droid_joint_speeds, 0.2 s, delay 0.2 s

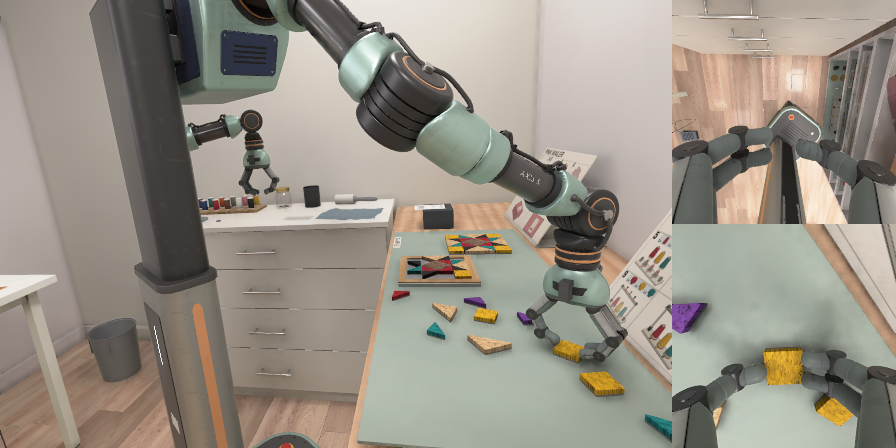R joints -7 45 56 54 -61 64, 299 -606 14, 0 0 -100, -3 -100 0, 32, tips 0 -25 129, 12 24 130, -12 24 130. L joints -24 39 134 36 -101 152, 287 315 211, 1 0 -100, 58 -81 1, 22, tips 0 20 130, 12 -19 131, -12 -19 130. Torso joints 919. Base. Camera -330 -791 390, 62 75 -24, 75 -66 -8

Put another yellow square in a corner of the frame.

[-0.14, 0.07, 0.20, 0.04, 0.02, 0.22, 0.87, 0.000, 0.007, 0.000, 0.000, -0.005, -0.004, 0.000, -0.010, -0.003, 0.00, 0.01, 0.00, 0.01, 0.01, 0.01, 0.83, 0.000, 0.000, 0.000, 0.000, 0.000, 0.000, 0.000, 0.000, 0.000, 0.000, 0.000, 0.000, 0.00]
